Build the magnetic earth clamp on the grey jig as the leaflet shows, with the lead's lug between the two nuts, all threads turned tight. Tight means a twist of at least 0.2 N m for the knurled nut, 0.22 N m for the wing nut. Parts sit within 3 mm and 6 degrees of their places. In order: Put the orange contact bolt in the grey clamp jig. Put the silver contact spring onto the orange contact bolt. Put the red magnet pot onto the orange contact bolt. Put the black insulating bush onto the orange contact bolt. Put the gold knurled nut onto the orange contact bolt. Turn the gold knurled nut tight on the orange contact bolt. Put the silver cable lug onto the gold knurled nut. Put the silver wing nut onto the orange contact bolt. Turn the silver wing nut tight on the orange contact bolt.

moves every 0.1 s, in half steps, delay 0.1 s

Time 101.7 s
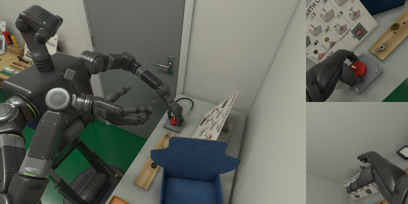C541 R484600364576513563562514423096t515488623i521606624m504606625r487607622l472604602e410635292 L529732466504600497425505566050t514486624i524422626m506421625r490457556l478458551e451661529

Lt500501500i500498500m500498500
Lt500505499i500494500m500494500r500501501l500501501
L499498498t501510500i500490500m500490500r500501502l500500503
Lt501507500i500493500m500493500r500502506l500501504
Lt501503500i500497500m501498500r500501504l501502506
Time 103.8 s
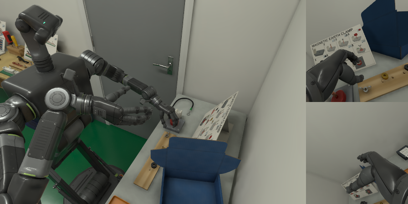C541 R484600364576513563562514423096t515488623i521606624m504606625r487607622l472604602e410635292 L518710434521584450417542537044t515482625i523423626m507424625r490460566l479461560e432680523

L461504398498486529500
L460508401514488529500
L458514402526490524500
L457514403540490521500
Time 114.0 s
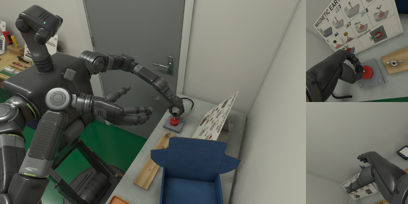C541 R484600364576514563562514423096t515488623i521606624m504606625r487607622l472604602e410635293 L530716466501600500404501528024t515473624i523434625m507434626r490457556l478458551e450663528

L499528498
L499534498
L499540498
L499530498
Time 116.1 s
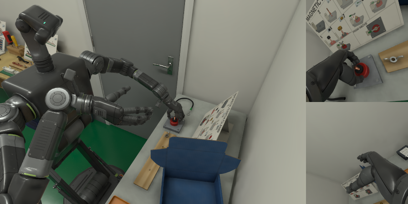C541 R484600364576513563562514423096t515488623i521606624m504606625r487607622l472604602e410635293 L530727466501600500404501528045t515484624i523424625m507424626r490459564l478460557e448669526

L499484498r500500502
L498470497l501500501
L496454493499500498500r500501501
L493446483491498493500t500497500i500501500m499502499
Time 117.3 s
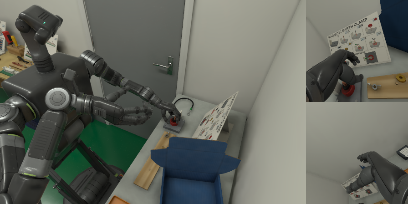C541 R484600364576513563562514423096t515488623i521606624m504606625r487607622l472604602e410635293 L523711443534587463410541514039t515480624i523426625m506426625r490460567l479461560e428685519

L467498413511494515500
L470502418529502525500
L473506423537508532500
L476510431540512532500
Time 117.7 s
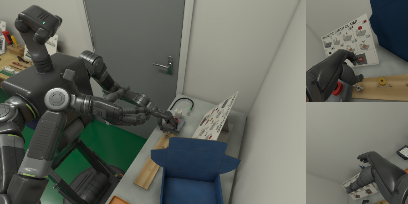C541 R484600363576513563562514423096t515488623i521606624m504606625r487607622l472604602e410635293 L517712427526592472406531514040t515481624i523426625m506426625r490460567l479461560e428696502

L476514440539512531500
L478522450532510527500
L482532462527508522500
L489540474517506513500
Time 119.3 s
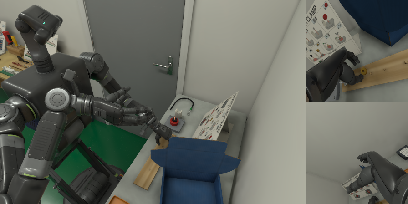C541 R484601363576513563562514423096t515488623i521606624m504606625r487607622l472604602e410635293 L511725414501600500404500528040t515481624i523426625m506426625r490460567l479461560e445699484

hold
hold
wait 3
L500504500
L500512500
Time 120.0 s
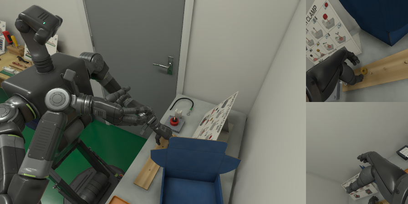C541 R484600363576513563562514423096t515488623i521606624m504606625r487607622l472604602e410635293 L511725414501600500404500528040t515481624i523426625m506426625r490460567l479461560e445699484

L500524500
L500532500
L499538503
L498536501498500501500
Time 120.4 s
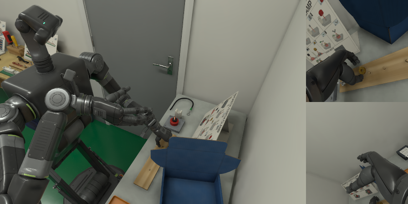C541 R484600363576513563562514423096t515488623i521606624m504606625r487607622l472604602e410635293 L511731414500600500404500528040t515481624i523426625m506426625r490460567l479461560e444700484

L498526501e499498505
L500514500
hold
L500502500
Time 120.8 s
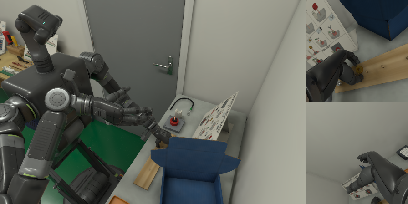C541 R484600363576513563562514423096t515488623i521606624m504606625r487607622l472604602e410635293 L511736414500600500404500528040t515481624i523426625m506426625r490460567l479461560e443700485

hold
Lt500495500i500505500m500505500
hold
Li500505500m500505500
Lt500495500i500505500m500505500
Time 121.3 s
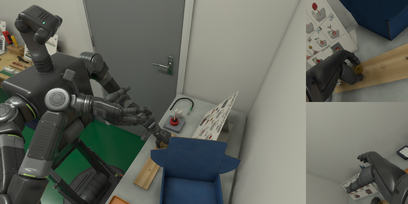C541 R484600363576513563562514423096t515488623i521606624m504606625r487607622l472604602e410635293 L511735414500600500404500528033t515478624i523430625m506430625r490460567l479461560e443700485

Lt500495500i500505500m500505500
Lt500495500i500505500m500505500
Lt500494500i500505500m500505500
Lt500494500i500505500m500505500
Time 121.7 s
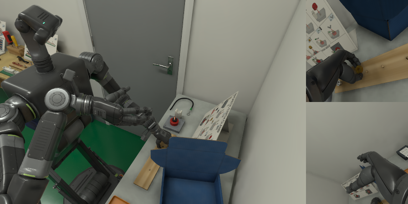C541 R484600363576513563562514423096t515488623i521606624m504606625r487607622l472604602e410635293 L511735414500600500404500528024t515475625i523436626m506436625r490460567l479461560e443700485

Lt500498500i500506500m501500500
Lt501495498i500502499m500501499r500500499
Lt501490497i499503498m500503498r500500498l500499498
Lt502485496i499504498m499506498r500500497l501500497
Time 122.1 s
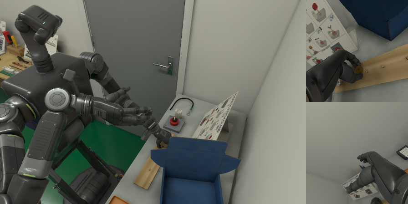C541 R484600363576513563562514423096t515488623i521606624m504606625r487607622l472604602e410635293 L511735414500600500404500528022t515475625i524439626m507437625r490460566l479461560e443700485

L498500501i499505498r500500497l501499497
Lt501487497r500500497l501499497
Li499506498r500500497
Lr500500497l500500498
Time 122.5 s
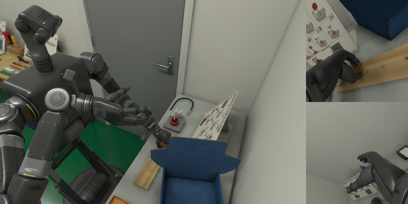C541 R484600363576513563562514423096t515488623i521606624m504606625r487607622l472604602e410635293 L511736414500600500404500528019t515473624i524438625m506438625r490460562l479460556e443700485

Lr500500497l500500498
hold
L498494501t501488497r500499497l500499498
L500484500
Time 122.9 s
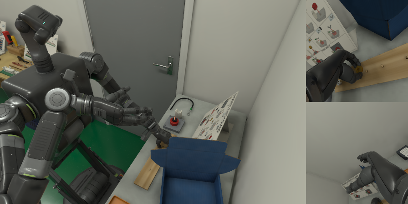C541 R484600363576513563562514423096t515488623i521606624m504606625r487607622l472604602e410635293 L511736414500600500404500528019t515473624i524438625m506438625r490460559l479460554e443700485

L500464500t500490498i499505499m500505498l500499498
L501444502501500497500t500492498i499504499m500504498r500499499
L504430511504502491500
L507428524510504482500r499498499
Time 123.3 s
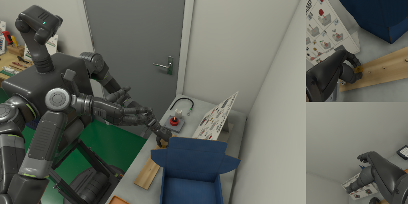C541 R484600363576513563562514423096t515488623i521606624m504606625r487607622l472604602e410635293 L511728414501600500404501528020t515473624i523438625m506438625r490459557l478459551e444699485

L513434541515508470500i500504499
L516444551519510461500t501490498i500505499
L519452561522512455500t501489497m500505498
L521454564524510454500t501488497i499506498m500506498
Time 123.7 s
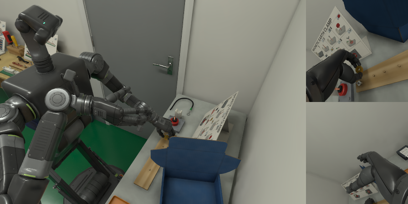C541 R484601363576513563562514423096t515488623i521606624m504606625r487607622l472604602e410635293 L514717422518598509407515533020t515473624i524438625m506438625r490457556l478459551e446696492

L523458567528506460500
L526460568530500473500
L529464569529492490500e524470532
L530468571523486503500
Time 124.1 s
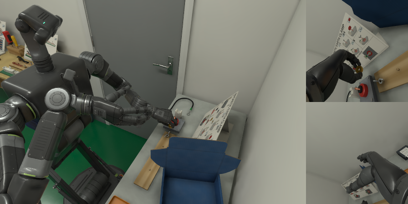C541 R484600364576513563562514423096t515488623i521606624m504606625r487607622l472604602e410635293 L520708435544587524415531542019t515473624i524439625m506438625r490457556l478459551e445691503

L529472569509484516500t501492498i499504499m500504498
L526478568492484526500
L525478566475486533500
L521482564465488535500
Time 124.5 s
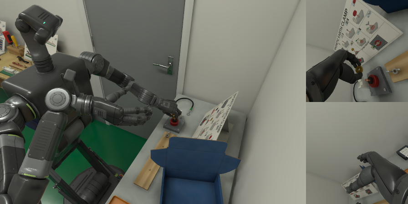C541 R484601363576513563562514423096t515488623i521606624m504606625r487607622l472604602e410635293 L526703451531589533408519534020t515473624i524439625m506438625r490457556l478459551e450685509

L519486561462488534500t500490498m500505499
L518492554463488531500t501489497i499505498m500505498
L515504545469490525500t501488497i499506498m500506498
L511518535474492520500
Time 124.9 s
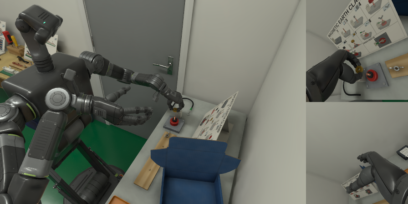C541 R484600364576513563562514423096t515488623i521606624m504606625r487607622l472604602e410635293 L529701462508599510403505523020t515473624i524439625m507438625r490457556l478459551e449680516

L505530520484496512500
L502534508t501490498i499505499m499505498
L498530501498500501500t501492498i499504499m499504498
L497520499
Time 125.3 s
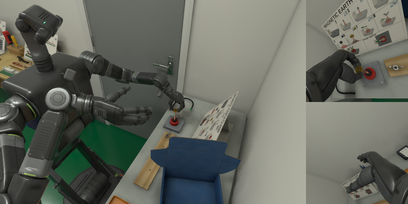C541 R484600364576513563562514423096t515488623i521606624m504606625r487607622l472604602e410635293 L530708466500600500402500520020t515473624i524439625m506438625r490457556l478459551e446680517

L499508498
L499502498
hold
hold
hold
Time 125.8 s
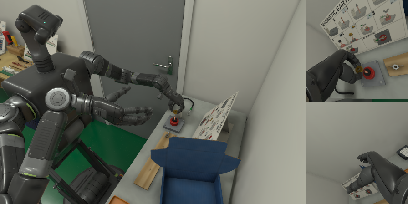C541 R484600364576513563562514423096t515488623i521606624m504606625r487607622l472604602e410635293 L530710466500600500402500520020t515473624i523439625m506438625r490457556l478459551e445681516

hold
L498496497
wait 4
Lt500491499
hold
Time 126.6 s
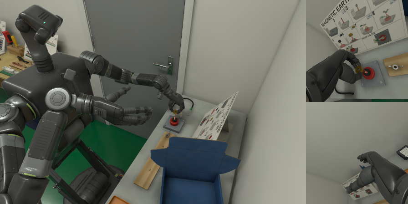C541 R484600364576513563562514423096t515488623i521606624m504606625r487607622l472604602e410635293 L530710465500600500402500520020t515473624i523439625m506438625r490457556l478459551e445681516

hold
hold
L497504499
L497514499
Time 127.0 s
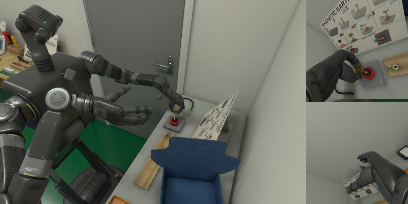C541 R484600364576513563562514423096t515488623i521606624m504606625r487607622l472604602e410635293 L530710465500600500402500520020t514473625i523439625m506438625r490457556l478459551e445681516

L496530498501500502500
L499538498
L499536498
L499528498
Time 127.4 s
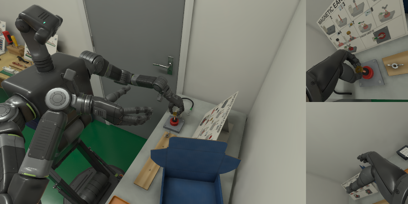C541 R484600364576513563562514423096t515488623i521606624m504606625r487607622l472604602e410635293 L530715465499600500402499520020t514473625i523439625m506438625r490457556l478459551e444682515

L497528499
L497528499
L497522499
L499514498
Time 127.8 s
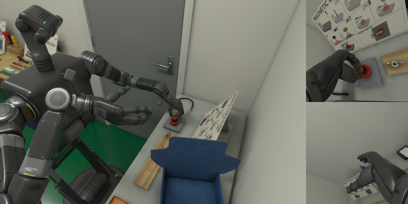C541 R484600364576513563562514423096t515488623i521606624m504606625r487607622l472604602e410635293 L530721465499600500402499520020t514473625i523439625m506438625r490457556l478459551e442684514

L499506498
hold
hold
L497500499500520500500
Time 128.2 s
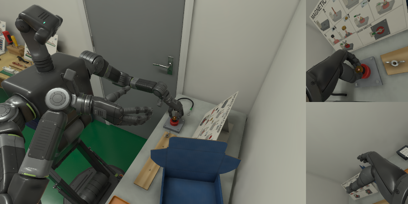C541 R484600364576513563562514423096t515488623i521606624m504606625r487607622l472604602e410635293 L530723465500600500402500520020t514473625i523439625m506438625r490457556l478459551e441685514

L497500499500542500500
L497500499500570500500
L496500498498590501500t500489497i500505498
L497500499498600501500t500488497m500505499e547436533
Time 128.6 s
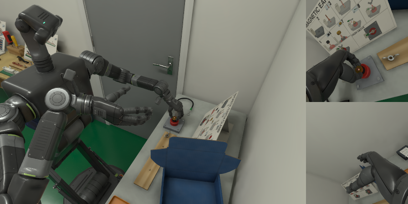C541 R484600364576513563562514423096t515488623i521606624m504606625r487607622l472604602e410635293 L529723465500600501410499544020t515473625i523439625m506438624r490457556l478459551e443679519

L498500501498600501500i499506498
L499500498498600501500
L496500498500604500500
L496500498498604501500
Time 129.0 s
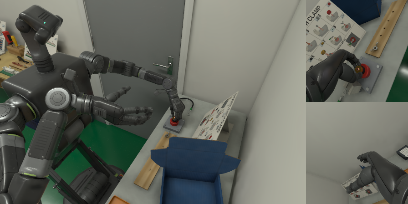C541 R484600364576513563562514423096t515488623i521606624m504606625r487607622l472604602e410635293 L529723466499600501457499590019t515472625i524439625m506438625r490457556l478459551e453669522

L496500498498606501500
L496500498498606501500
L496500498500604500500
L496500498500606500500
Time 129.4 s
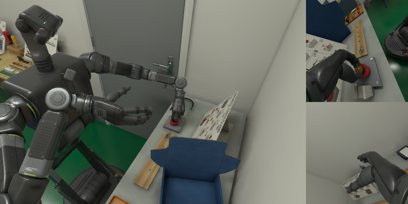C541 R484600364576514563562514423096t515488623i521606624m504606625r487607622l472604602e410635293 L529723466500600500526500597019t514473625i523439625m506438625r490457556l478459551e467669512

L496498498501604502500t500490498i499504499m500504499
L496498498501586502500t500496499i500502499m500502499
L497498499501556502500t500501500i500499500m500499500e533480465
L497500499503512501500i500499500
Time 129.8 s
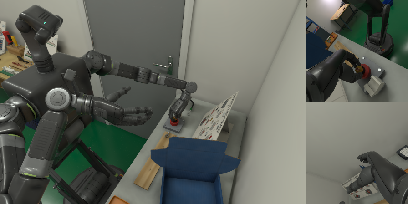C541 R484601364576513563562514423096t515488623i521606624m504606625r487607622l472604602e410635293 L529723466500600499580501560020t515473625i523439625m506438625r490457556l478459551e479666498

L500498500502468499500t499501500i500498500m500498500
L500500500502424499500t499502500i500498500m500497500
L498498501502392499500t500505500i500494500m500494500r500500501l500500501
L498498501500378500500t500503500i500493500r500501502e423504594
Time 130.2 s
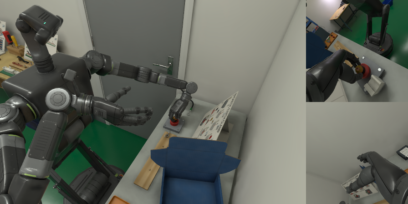C541 R484601364576513563562514423096t515488623i521606624m504606625r487607622l472604602e410635293 L530724466500600500571500571024t514475625i524436625m506435625r490457556l478459551e478666501

L498496501500374500500t501501499i500495500m500496500r500502506l501502505
L497494499499378498500r500501504l500501503e415492585
L496494498499382498500t500499500l501502504
L498496497499388498500t500499500m501500500r500500502l501501503e432484558
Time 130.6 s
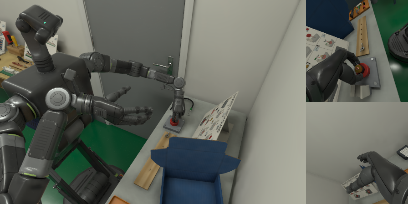C541 R484600364576513563562514423096t515488623i521606624m504606625r487607622l472604602e410635292 L529724466499600501496499600033t515478624i524430625m506430625r490459561l478460555e462666519

L498496497499396498500l501501503e436518529
L498498497499400498500r500500502e430566492
L499498498500398500500r500500502l500500502e435586469
L500498500502394499500r500500502
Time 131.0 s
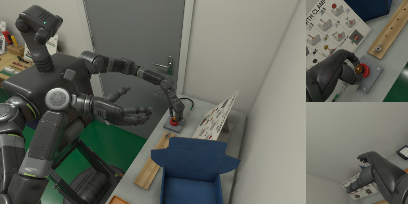C541 R484601364576513563562514423096t515488623i521606624m504606625r487607622l472604602e410635292 L529724466499600500432499573032t515477624i524430625m507430625r490459563l479461558e449669525

L500498500502388499500
L499498498502380499500r500501501
L501498497502374499500
L500498496503374501500
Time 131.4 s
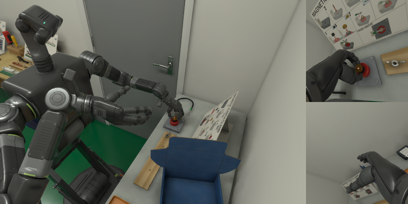C541 R484600364576513563562514423096t515488623i521606624m504606625r487607622l472604602e410635292 L529724466500600499400500507032t515477624i524430625m507430625r490459565l479461560e441686513

L500498496503374501500
L498498497501376502500t500499500i500501500m500502500
L497498495501398502500t500496500i500504500m500505500
L497498495502426503500
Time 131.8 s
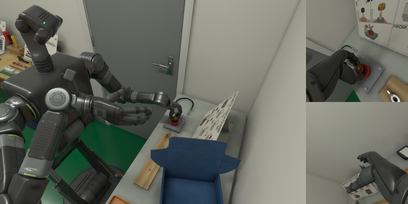C541 R484600364576513563562514423096t515488623i521606624m504606625r487607622l472604602e410635293 L530724466501600499429500429031t515477624i524430625m507430625r490460566l479461560e446698487

L497498495504458502500t500496500i500504500m500505500
Lt500496500i500504500m500505500
L497498499501496502500i500504500m500505500
Lt500499500i500500499m500501500
